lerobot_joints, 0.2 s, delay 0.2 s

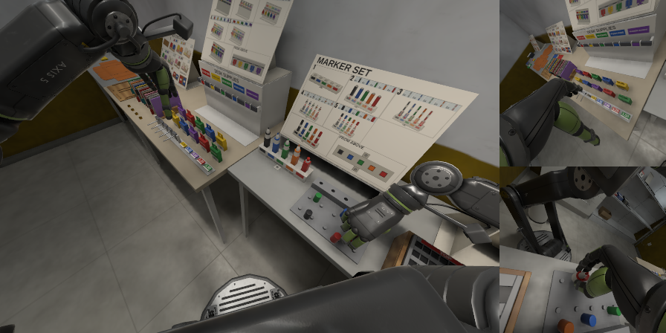R joints 101 112 -112 135 115 -78 -83, 179 -320 64, 0 0 -100, -20 98 0, 14, tips 16 31 124, 24 61 125, 7 59 126, -10 40 63, -21 39 57. L joints 100 28 -70 90 -114 96 -123, 554 98 301, 0 0 -100, -100 0 0, 96, tips 15 12 123, 21 -106 124, 4 -106 125, -13 -107 122, -28 -104 102. Torso joints 379. Base. Camera 96 -19 525, 64 -14 -75, -21 -98 0
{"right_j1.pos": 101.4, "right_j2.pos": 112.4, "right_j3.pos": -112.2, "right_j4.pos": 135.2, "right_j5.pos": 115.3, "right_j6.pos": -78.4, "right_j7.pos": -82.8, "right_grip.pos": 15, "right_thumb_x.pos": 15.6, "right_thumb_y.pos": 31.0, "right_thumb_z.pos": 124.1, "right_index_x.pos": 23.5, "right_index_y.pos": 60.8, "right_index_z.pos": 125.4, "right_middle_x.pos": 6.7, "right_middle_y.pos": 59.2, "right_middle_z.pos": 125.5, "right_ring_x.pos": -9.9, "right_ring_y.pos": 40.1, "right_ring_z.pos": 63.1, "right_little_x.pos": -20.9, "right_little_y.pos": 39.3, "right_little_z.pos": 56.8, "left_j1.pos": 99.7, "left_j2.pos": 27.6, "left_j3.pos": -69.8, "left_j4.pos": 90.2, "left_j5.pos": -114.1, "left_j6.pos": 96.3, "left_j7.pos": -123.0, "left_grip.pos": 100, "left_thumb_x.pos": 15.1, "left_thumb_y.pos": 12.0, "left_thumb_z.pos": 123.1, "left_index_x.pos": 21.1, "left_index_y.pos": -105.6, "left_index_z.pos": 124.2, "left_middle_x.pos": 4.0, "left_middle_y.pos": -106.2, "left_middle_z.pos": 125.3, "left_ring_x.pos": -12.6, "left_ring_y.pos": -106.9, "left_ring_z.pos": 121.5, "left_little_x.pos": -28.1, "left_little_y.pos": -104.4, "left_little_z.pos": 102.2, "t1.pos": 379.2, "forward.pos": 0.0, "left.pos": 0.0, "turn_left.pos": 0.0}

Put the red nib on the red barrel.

{"right_j1.pos": 105.2, "right_j2.pos": 88.4, "right_j3.pos": -106.7, "right_j4.pos": 119.5, "right_j5.pos": 126.5, "right_j6.pos": -86.5, "right_j7.pos": -88.0, "right_grip.pos": 0, "right_thumb_x.pos": 15.9, "right_thumb_y.pos": 45.5, "right_thumb_z.pos": 120.0, "right_index_x.pos": 22.5, "right_index_y.pos": 54.2, "right_index_z.pos": 123.0, "right_middle_x.pos": 5.7, "right_middle_y.pos": 52.2, "right_middle_z.pos": 122.5, "right_ring_x.pos": -9.9, "right_ring_y.pos": 40.2, "right_ring_z.pos": 59.5, "right_little_x.pos": -20.8, "right_little_y.pos": 39.7, "right_little_z.pos": 53.5, "left_j1.pos": 99.7, "left_j2.pos": 27.6, "left_j3.pos": -69.8, "left_j4.pos": 90.2, "left_j5.pos": -114.1, "left_j6.pos": 96.3, "left_j7.pos": -123.0, "left_grip.pos": 100, "left_thumb_x.pos": 15.0, "left_thumb_y.pos": 12.0, "left_thumb_z.pos": 123.1, "left_index_x.pos": 21.1, "left_index_y.pos": -105.6, "left_index_z.pos": 124.2, "left_middle_x.pos": 4.0, "left_middle_y.pos": -106.2, "left_middle_z.pos": 125.3, "left_ring_x.pos": -12.6, "left_ring_y.pos": -106.9, "left_ring_z.pos": 121.5, "left_little_x.pos": -28.1, "left_little_y.pos": -104.4, "left_little_z.pos": 102.2, "t1.pos": 378.5, "forward.pos": 0.0, "left.pos": 0.0, "turn_left.pos": 0.0}
